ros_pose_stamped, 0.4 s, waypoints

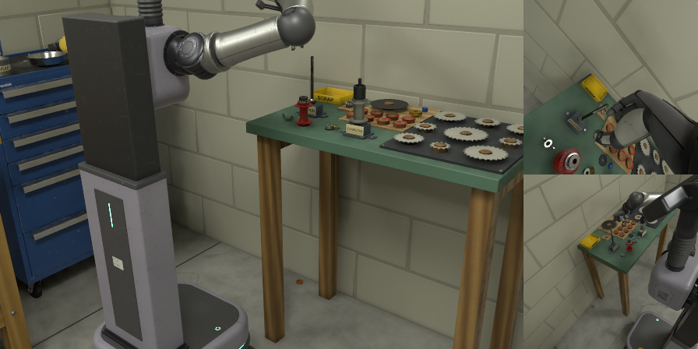R 443 -201 1095, 0 5 -100, 100 -2 0, 18, tips 13 18 104, 13 60 105, 5 37 62, -8 34 55. Base. Camera -960 -1235 1390, 70 60 -38, 64 -77 -3
pose: {position: {x: 0.4431, y: -0.2007, z: 1.0954}, orientation: {x: -0.714, y: -0.700, z: -0.017, w: 0.019}}
gripper: {position: 0.0184}
thumb: {thumb_x: 0.0127, thumb_y: 0.0175, thumb_z: 0.1039}
index: {index_x: 0.0130, index_y: 0.0602, index_z: 0.1045}
middle: {middle_x: 0.0054, middle_y: 0.0368, middle_z: 0.0615}
ring: {ring_x: -0.0085, ring_y: 0.0339, ring_z: 0.0548}
base: {forward: 0.0000, left: 0.0000, turn_left: 0.000}

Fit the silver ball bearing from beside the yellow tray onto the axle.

pose: {position: {x: 0.5793, y: -0.2622, z: 1.0367}, orientation: {x: -0.706, y: -0.696, z: -0.094, w: 0.095}}
gripper: {position: 0.0255}
thumb: {thumb_x: 0.0125, thumb_y: 0.0127, thumb_z: 0.1041}
index: {index_x: 0.0127, index_y: 0.0651, index_z: 0.1048}
middle: {middle_x: 0.0054, middle_y: 0.0358, middle_z: 0.0624}
ring: {ring_x: -0.0085, ring_y: 0.0339, ring_z: 0.0555}
